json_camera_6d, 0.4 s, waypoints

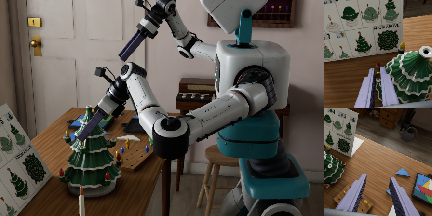R -150 -200 1684, -64 76 10, -19 -29 94, 52. L -246 86 1356, -63 71 32, 15 -29 94, 12. Base. Camera 689, 1 -96 -29
{"right": {"position": [-0.150, -0.200, 1.684], "rotation": [-0.745, -0.582, -0.325, -0.186, -0.286, 0.940], "gripper": 0.052}, "left": {"position": [-0.246, 0.086, 1.356], "rotation": [-0.762, -0.643, -0.077, 0.153, -0.295, 0.943], "gripper": 0.012}, "base": [0.000, 0.000, 0.000]}

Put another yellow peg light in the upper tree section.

{"right": {"position": [-0.150, -0.200, 1.684], "rotation": [-0.745, -0.582, -0.324, -0.186, -0.286, 0.940], "gripper": 0.052}, "left": {"position": [-0.249, 0.103, 1.360], "rotation": [-0.760, -0.645, -0.079, 0.152, -0.295, 0.943], "gripper": 0.000}, "base": [0.000, 0.000, -0.001]}
